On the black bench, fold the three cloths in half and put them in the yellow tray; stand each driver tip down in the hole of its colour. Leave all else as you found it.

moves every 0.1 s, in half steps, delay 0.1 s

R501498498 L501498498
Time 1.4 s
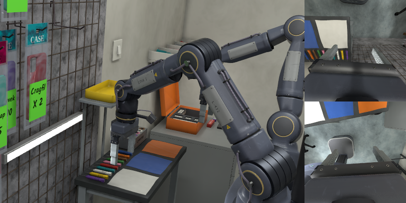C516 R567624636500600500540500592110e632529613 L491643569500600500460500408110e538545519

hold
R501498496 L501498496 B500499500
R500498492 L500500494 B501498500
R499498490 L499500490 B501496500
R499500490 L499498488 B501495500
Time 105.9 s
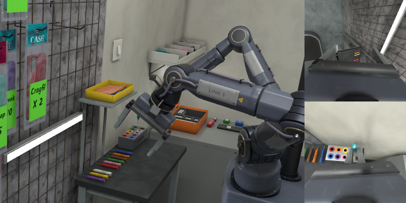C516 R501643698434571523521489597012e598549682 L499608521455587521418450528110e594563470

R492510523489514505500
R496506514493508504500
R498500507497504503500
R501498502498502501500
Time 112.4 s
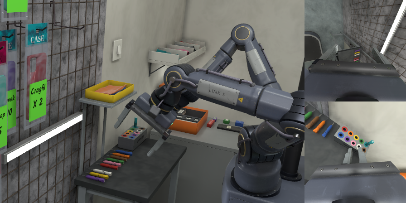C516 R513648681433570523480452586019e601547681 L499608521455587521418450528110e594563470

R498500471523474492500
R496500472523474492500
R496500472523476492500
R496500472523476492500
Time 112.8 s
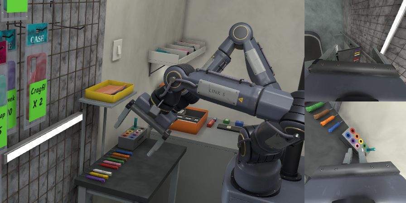C516 R512648675433571523461441570019e597545676 L499608521455587521418450528110e594563470

R496500472524476491500
R494500473524476491500
R494500473523476492500
R494500473523474492500
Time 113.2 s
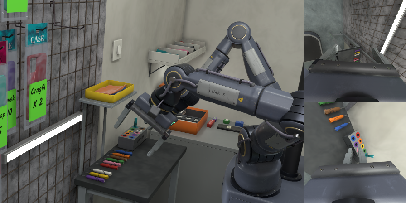C516 R510649668433571523446432550019e594544670 L499608521455587521418450528110e594563470

R494502473523476492500
R492502473523476493500
R492500473523474493500
R492500473523476492500e485496461
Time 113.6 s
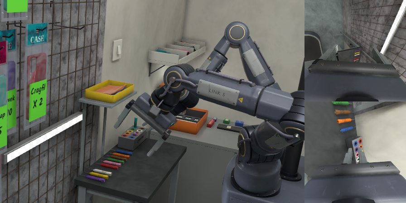C516 R509649662433571523434429526019e590543664 L499608521455587521418450528110e594563470

R492502473523476492500e483496455
R492502473523476492500e483498461
R492502473524474491500
R492504473523476492500
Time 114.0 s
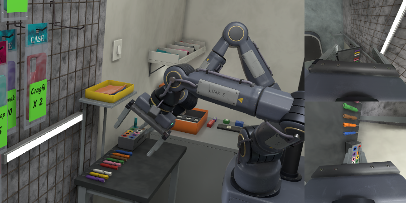C516 R506650656433571523427431500019e587542656 L499608521455587521418450528110e594563470

R492504473523476492500
R492506471523476493500
R490506472523476493500
R490506474523476492500
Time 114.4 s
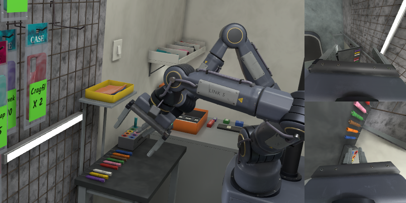C516 R505651650433571523426437477019e583543648 L499608521455587521418450528110e594563470

R492506471523474492500
R492510473523476492500
R490510474523476492500
R490512472523476492500e486510450
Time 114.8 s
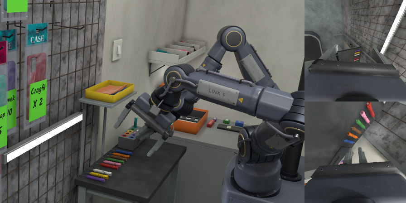C516 R502653643433571523429450450019e580544639 L499608521455587521418450528110e594563470

R490512474523474493500e485512448
R491514476523474493500e487514454
R491514476523476492500e488516456
R489516476523476492500e489518455
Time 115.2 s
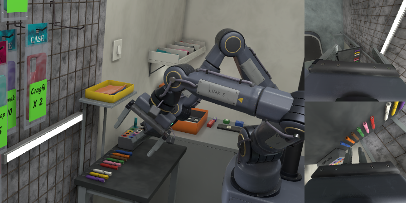C516 R499657637433571523438464430019e577547628 L499608521455587521418450528110e594563470

R489516476524476491500e489520453
R486524481523476492500e484526457
R477532484521476492500e475536463
R470540490521478494500
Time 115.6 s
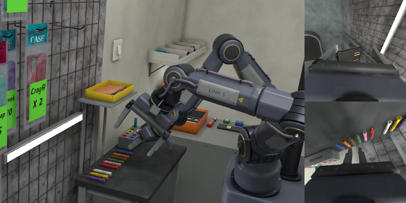C516 R496662633433571523451482415019e575551619 L499608521455587521418450528110e594563470

R467542493517482495500
R472536496513486496500
R481524499510490497500
R491512498506494498500
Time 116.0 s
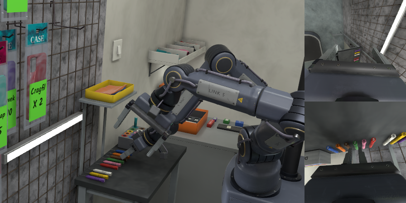C516 R489670631433571523462495408019e568561613 L499608521455587521418450528110e594563470

R498504501502496499500
hold
hold
R502498499
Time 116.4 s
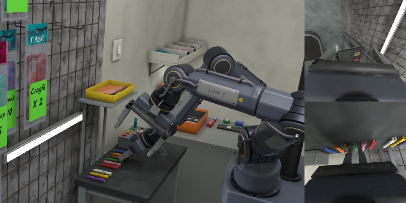C516 R488671631433571523464497407019e567563612 L499608521455587521418450528110e594563470

R500500500500500500500
R499502502502498499500
R497504503504496499500
R495508504504496499500
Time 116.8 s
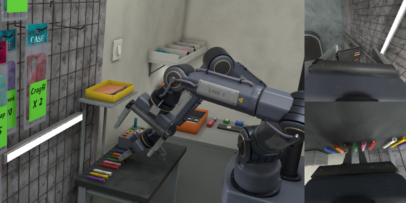C516 R487672631433571523465498406019e567563612 L499608521455587521418450528110e594563470

R493510504504496499500
R491512507
R491510507500500500500
R493508504
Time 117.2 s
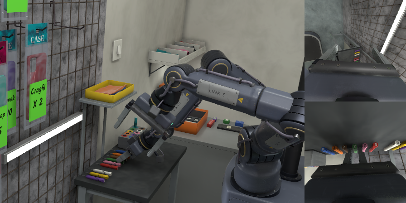C516 R485675632433571523467500406019e565566612 L499608521455587521418450528110e594563470

R497504503
hold
hold
R502498499500500500497
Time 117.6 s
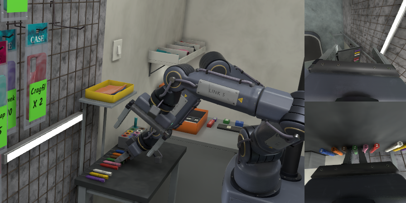C516 R484676632433571523467500406019e564568612 L499608521455587521418450528110e594563470

hold
hold
hold
hold
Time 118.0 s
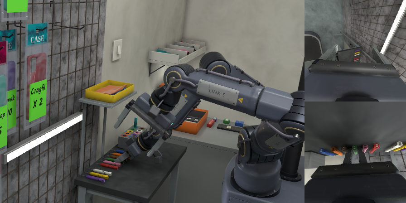C516 R484676632433571523467500406016e564568612 L499608521455587521418450528110e594563470

R502498501500500500497
hold
R502498501500500500497
hold
R502498499501500502497
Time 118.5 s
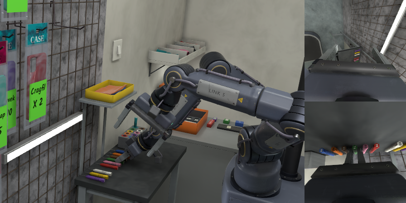C516 R484676632434571523467500406012e564568612 L499608521455587521418450528110e594563470

hold
hold
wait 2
R506486500
R510472499498500501500
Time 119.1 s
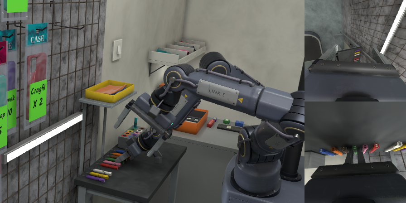C516 R484676632433570523467500406012e564568612 L499608521455587521418450528110e594563470

R512464499498502501500
R514460498496506501500
R516460500487514504500
R521466507479522508500
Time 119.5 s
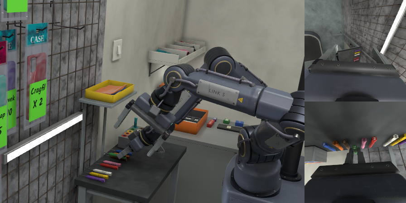C516 R486669631433571524465498406012e568562610 L499608521455587521418450528110e594563470

R525472514477524508500e516468527
R526474518477524508500
R525476522476526509500
R526480526476526509500
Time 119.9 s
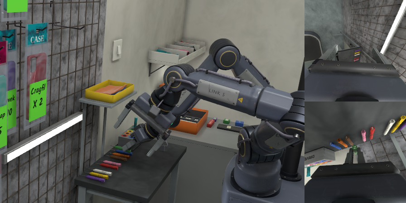C516 R490663633433571523452483414012e572555616 L499608521455587521418450528110e594563470

R525482530477526508500
R525482530477524508500
R522482527476524509500
R520482528476526509500
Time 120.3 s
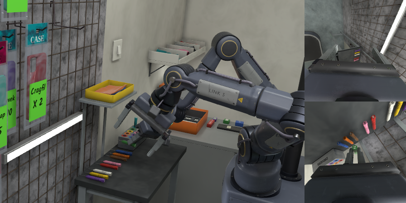C516 R496658640433571524437464431012e575549628 L499608521455587521418450528110e594563470

R518484526477526508500
R515484525477524508500
R513484525476524509500
R513482525476524509500
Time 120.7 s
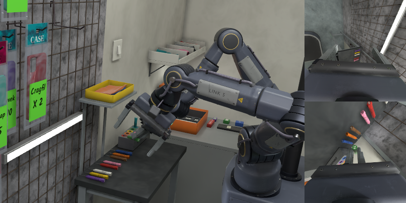C516 R499655645433571524429449452012e578546639 L499608521455587521418450528110e594563470

R515484525477524508500
R515484525477526508500
R513484525477526508500
R513484525476524509500
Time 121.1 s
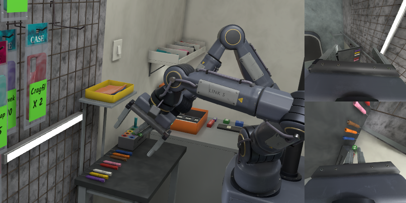C516 R502651651433571524425438477012e582544647 L499608521455587521418450528110e594563470

R513486525476524509500
R513486525477524508500
R513486525477526508500
R514488527476526509500
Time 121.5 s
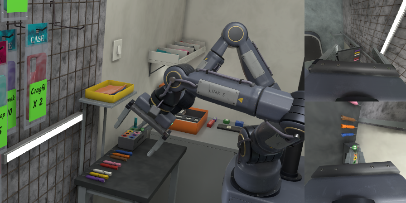C516 R504648656433571523428431503012e586542655 L499608521455587521418450528110e594563470

R513490525476524509500e517496524
R511490526477524508500
R511490524477524508500
R511492524476526509500
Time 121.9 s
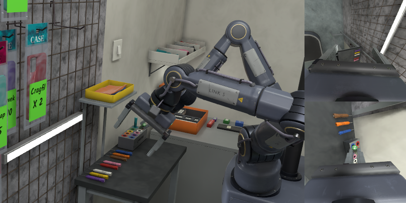C516 R506646662433571523435430529012e590541660 L499608521455587521418450528110e594563470

R511492526476526509500
R509492524477526508500
R507494523477524508500
R503494526476524511500
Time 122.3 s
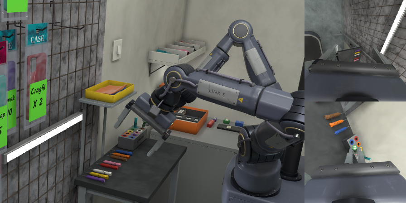C516 R508645667434571524447433553012e594541666 L499608521455587521418450528110e594563470

R502494529477524508500
R499494527477524508500
R497494526477526508500
R496494528476526509500
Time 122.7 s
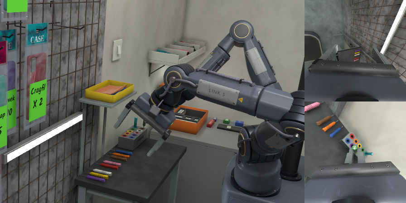C516 R508644672433571523463442572012e596542671 L499608521455587521418450528110e594563470

R491494527476524509500
R492496529476524509500
R489496528477524508500
R489496528477526508500
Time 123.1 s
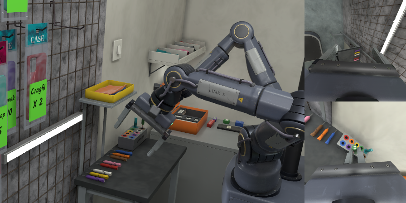C516 R506643679433571523482455587012e598544674 L499608521455587521418450528110e594563470

R487496529478526510500
R487496529478524510500
R488496530476524509500e497508505
R488498530476524509500
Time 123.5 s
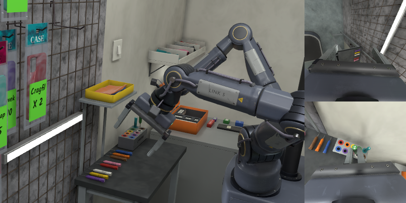C516 R502642685433571524502470595012e597546678 L499608521455587521418450528110e594563470

R488502530477524508500
R485504529478524510500
R485508527480522510500
R486510523483518507500
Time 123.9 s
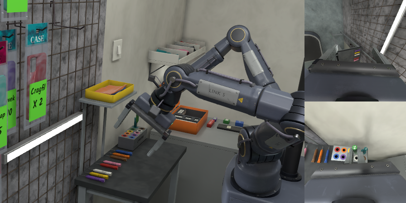C516 R499643691433570523522489597012e596549680 L499608521455587521418450528110e594563470

R488508516487514506500
R493506512493510504500
R500502506497504503500
hold
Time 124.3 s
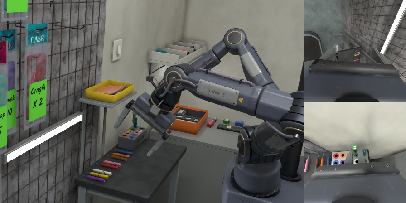C516 R496645695433570524532499595012e595552683 L499608521455587521418450528110e594563470

R502498499500500500500
hold
hold
R502500501
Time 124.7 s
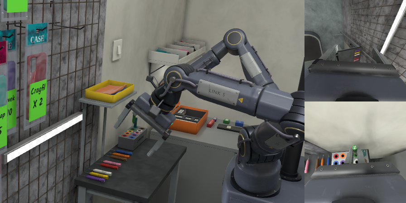C516 R496645695432570524533500594012e595552683 L499608521455587521418450528110e594563470

R501504502499500496500
R498508501498498494500
R498508499
R502510501
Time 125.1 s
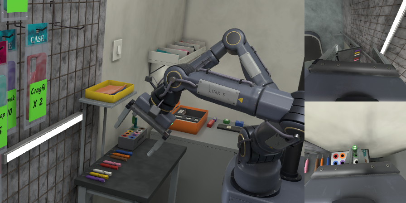C516 R495646695434572523533500594012e593552681 L499608521455587521418450528110e594563470

R502510501
R502510501
R502510501
R502510501
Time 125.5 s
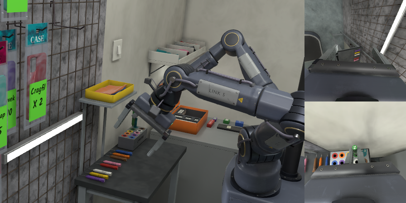C516 R495649695434572523532500595012e592554682 L499608521455587521418450528110e594563470

R502510499
R502508499
R502508499
R502510499
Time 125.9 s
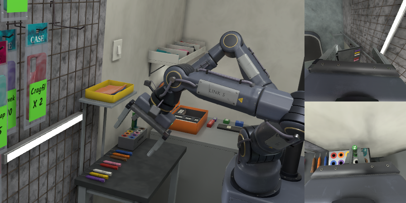C516 R495651696434572523533500595012e591555684 L499608521455587521418450528110e594563470

R502512501
R502510501
R502508499
R502510499
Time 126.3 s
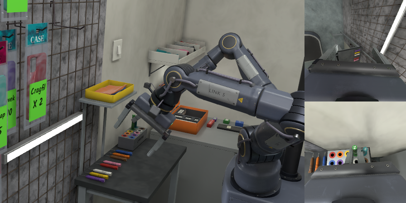C516 R495654696434572523533500595012e591558685 L499608521455587521418450528110e594563470

R504512501
R502510501
R502508499
R502508499e494504500
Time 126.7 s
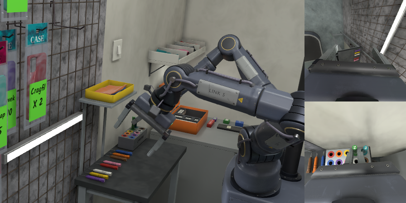C516 R495656696434572523533500595012e590560687 L499608521455587521418450528110e594563470

R502510499e493504498
R502508499e494506502
R502506499e497506505
R502504499e499506504
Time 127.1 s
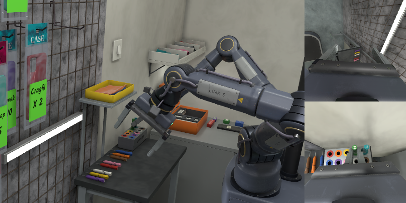C516 R495658695434572523533500595012e589561687 L499608521455587521418450528110e594563470

Re499504502
hold
hold
R502498501
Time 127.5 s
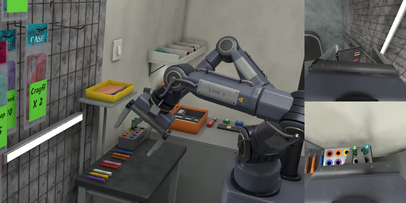C516 R495659695434572523532500595012e589561688 L499608521455587521418450528110e594563470

R502498501500500500507
hold
hold
hold
hold
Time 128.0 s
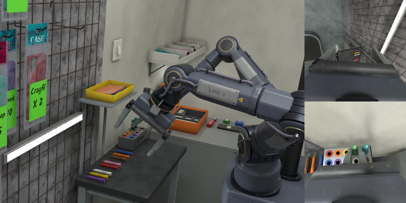C516 R495659696434572523532500595019e589561688 L499608521455587521418450528110e594563470

hold
R504498499
R506494498
R510490497
R513486496
R517482495
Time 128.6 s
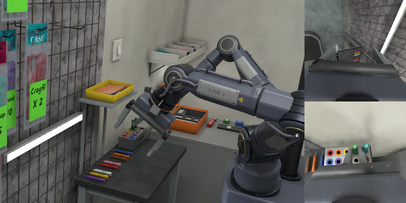C516 R496658695434572523532500595019e590560688 L499608521455587521418450528110e594563470

R521478494
R521480494
R512488497
hold
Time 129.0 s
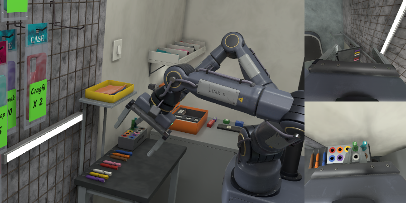C516 R500654694434572523533500595019e594556687 L499608521455587521418450528110e594563470

hold
hold
R510494491504496499500
R517490481510492497500
R525484470513486496500
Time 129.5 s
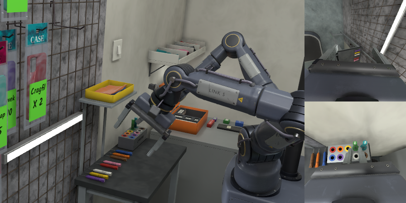C516 R501653693434572523531499595019e594556687 L499608521455587521418450528110e594563470

R531482462517482495500
R533480455521478494500
R530482452523476493500
R520486453523474492500
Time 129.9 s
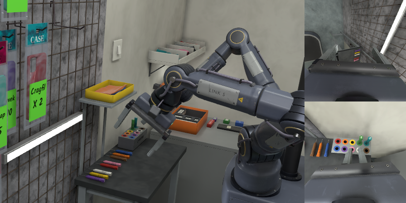C516 R507650685434571523519485597019e598551684 L499608521455587521418450528110e594563470

R509494458523474492500
R501498460523476492500
R499500461523476492500
R497500461523476492500
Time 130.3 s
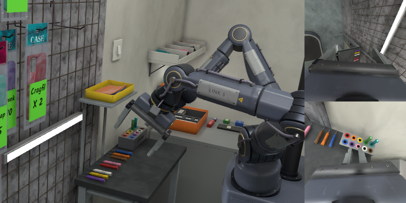C516 R509648675433571523498468595019e597547679 L499608521455587521418450528110e594563470

R495498462523474492500
R494498462523476492500
R494500462523476493500e478494465
R493500460525474493500e477494463
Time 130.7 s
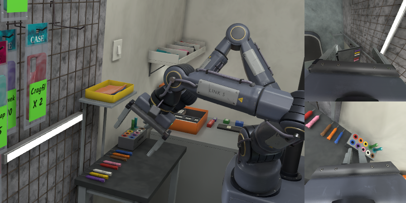C516 R508648668434571523481454587019e593546673 L499608521455587521418450528110e594563470

R492500458524474491500
R493500460523476492500
R493500460523476492500
R491500461523476492500
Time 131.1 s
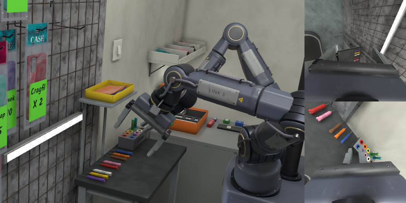C516 R506648658433571523461440570019e588545665 L499608521455587521418450528110e594563470

R491500461523476492500
R491500461523474492500
R491500461523474492500
R490500463523476492500
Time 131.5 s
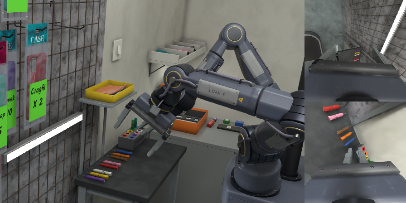C516 R504649650433571523447433552019e584544657 L499608521455587521418450528110e594563470

R489500460523476493500
R489502460523476493500
R490502463523476492500
R490500463523476492500
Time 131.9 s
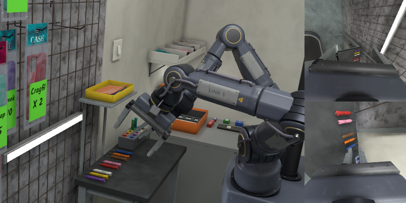C516 R501649641433571523435429528019e581545649 L499608521455587521418450528110e594563470

R489500462524474491500
R487502462523474492500
R487504462523476492500
R487504462523476493500
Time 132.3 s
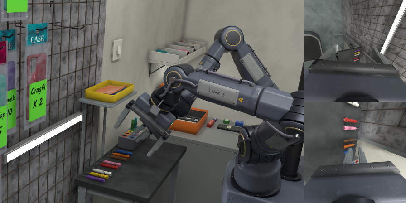C516 R498650632434571523427432499019e578546641 L499608521455587521418450528110e594563470

R489504460523474492500
R487506462523476492500
R487506460523476493500
R487508460523474492500
